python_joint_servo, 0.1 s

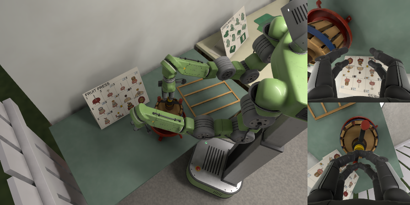R joints -37 19 83 14 115 154 32, 481 107 283, 1 0 -100, -51 86 0, 0, tips 19 -4 145, 18 5 145, -18 4 146, -18 -5 145. L joints 18 0 73 38 74 -140 -85, 557 265 187, 12 -30 -94, 63 76 -16, 51, tips 18 33 146, 18 -33 146, -18 -34 146, -18 33 146. Torso joints 740. Base. Camera 279 756 1220, 22 -51 -83, -92 -40 0
right.servo_j([-0.653, 0.325, 1.442, 0.249, 2.001, 2.686, 0.553])
right.gripper.move(0.000)
right.move_thumb(0.019, -0.004, 0.145)
right.move_index(0.018, 0.005, 0.145)
right.move_middle(-0.018, 0.004, 0.146)
right.move_ring(-0.018, -0.005, 0.145)
left.servo_j([0.313, 0.006, 1.274, 0.670, 1.300, -2.450, -1.481])
left.gripper.move(0.051)
left.move_thumb(0.018, 0.033, 0.146)
left.move_index(0.018, -0.033, 0.146)
left.move_middle(-0.018, -0.034, 0.146)
left.move_ring(-0.018, 0.033, 0.146)
torso.move(0.740)
base.move(0.000, 0.000, 0.000)

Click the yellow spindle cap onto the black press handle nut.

right.servo_j([-0.654, 0.294, 1.413, 0.294, 2.025, 2.662, 0.578])
right.move_thumb(0.018, 0.028, 0.123)
right.move_index(0.018, -0.039, 0.109)
right.move_middle(-0.018, -0.040, 0.108)
right.move_ring(-0.018, 0.036, 0.110)
left.servo_j([0.313, 0.016, 1.270, 0.663, 1.301, -2.451, -1.481])
left.move_index(0.018, -0.034, 0.146)
left.move_ring(-0.018, 0.035, 0.146)
torso.move(0.739)
